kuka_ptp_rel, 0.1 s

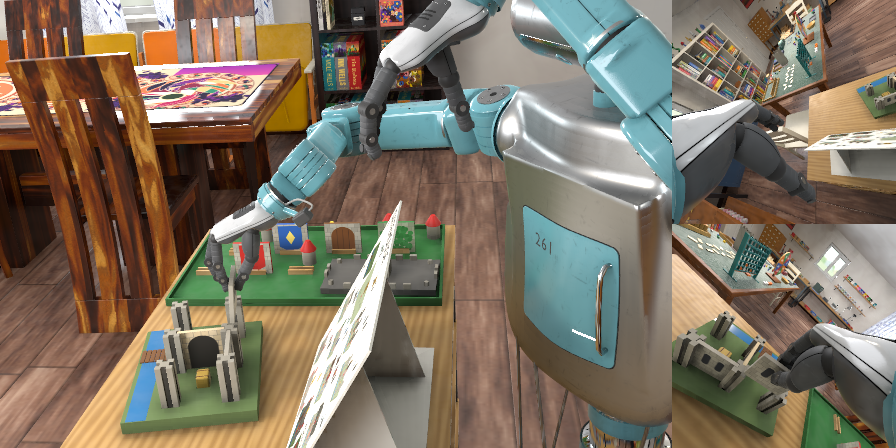R joints 79 64 -70 121 38 -86 82, 538 -323 146, 17 -2 -98, 88 -44 17, 2, tips 15 38 125, 22 55 126, 4 57 125. L joints 132 24 -64 94 88 -115 69, 433 99 475, 0 0 -100, -100 0 0, 96, tips 15 12 123, 21 -106 124, 4 -106 125. Torso joints 279. Base. Camera 859 812 734, -38 -84 -40, -89 44 -8

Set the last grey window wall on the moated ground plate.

R: PTP_REL {A1 0.26, A2 -0.39, A3 0.10, A4 -0.85, A5 1.08, A6 -0.22, A7 -0.80}
R: GRIP(0.0)
L: PTP_REL {A1 -0.03, A2 -0.03, A3 -0.04, A4 -0.08, A5 -0.05, A6 0.03, A7 -0.06}
